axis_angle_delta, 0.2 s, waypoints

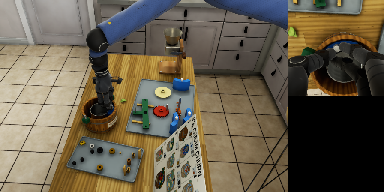R 912 -192 106, -9 1 -100, 0 100 1, 0, tips 0 -12 175, 15 15 178, -15 0 173. Base. Camera 581 627 947, 14 -73 -67, -98 -20 1

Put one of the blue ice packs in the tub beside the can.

position: 0.0 0.0 -0.5; thumb: 0.0 1.4 -0.6; index: 0.0 -2.2 -1.0; middle: 0.0 -0.4 -0.3
base: 0.0 0.0 0.0
